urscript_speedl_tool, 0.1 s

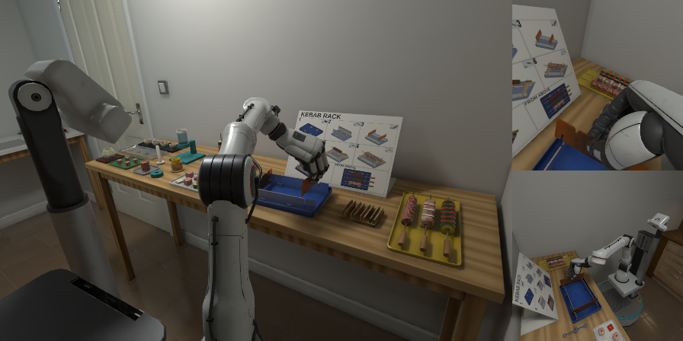R 174 408 944, 22 94 28, 90 -8 -43, 0, tips 22 59 175, 29 78 178, 5 75 177, -17 72 172, -39 75 155. Base. Camera 529, -3 38 92, 100 7 0

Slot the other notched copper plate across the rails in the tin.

speedl(in_tool([-0.008, 0.004, 0.003, -0.08, -0.04, -0.13]), a=5)
rq_move(255)
set_thumb([-0.011, -0.010, 0.000])
set_index([0.005, -0.010, -0.007])
set_middle([0.000, 0.000, 0.000])
set_ring([0.000, 0.000, 0.000])
set_little([0.000, 0.000, 0.000])
set_base([0.000, 0.000, 0.00])
